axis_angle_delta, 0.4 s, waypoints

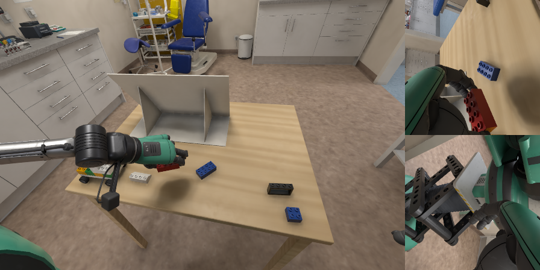R 270 -159 240, 5 47 -88, -99 11 0, 76, tips 15 1 124, 24 92 125, 6 92 125, -10 40 66, -21 39 60. L 427 259 96, 41 23 -88, -50 86 0, 58, tips 15 -11 124, 24 -83 126, 7 -84 125, -10 -43 56, -22 -42 51. Base. Head 20 32. Camera 174 31 490, 68 29 -68, 34 -94 -7

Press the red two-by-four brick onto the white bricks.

right gripper: 7.6; thumb: 0.0 0.0 0.0; index: 0.0 0.0 0.0; middle: 0.0 0.1 0.0; ring: 0.0 0.0 0.0; little: 0.0 0.0 -0.1
left position: 3.2 7.8 3.3; rotation: 0.00 0.00 1.00 28.7; gripper: 4.3; thumb: 0.2 -3.0 -0.6; index: -0.1 1.6 -0.2; middle: 0.0 1.4 -0.3; ring: 0.0 0.1 0.0; little: 0.0 0.0 0.0
base: 0.0 0.0 0.0
head: -0.2 0.1
